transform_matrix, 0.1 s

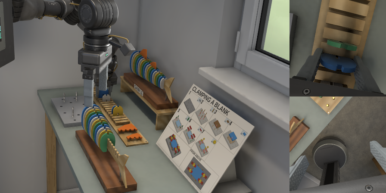R 581 -252 442, 0 0 -100, 0 -100 0, 110. L 324 727 42, -15 23 -96, 83 55 0, 54. Base. Camera 870 -1209 835, -16 92 -37, 98 19 7
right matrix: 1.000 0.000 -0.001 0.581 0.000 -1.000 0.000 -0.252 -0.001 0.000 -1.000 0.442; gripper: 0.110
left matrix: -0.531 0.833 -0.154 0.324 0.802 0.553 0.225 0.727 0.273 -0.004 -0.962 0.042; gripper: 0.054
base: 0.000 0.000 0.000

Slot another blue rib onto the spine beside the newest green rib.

right matrix: 1.000 0.000 0.000 0.581 0.000 -1.000 0.000 -0.252 0.000 0.000 -1.000 0.442
left matrix: -0.531 0.833 -0.153 0.324 0.802 0.553 0.226 0.727 0.273 -0.003 -0.962 0.049; gripper: 0.047
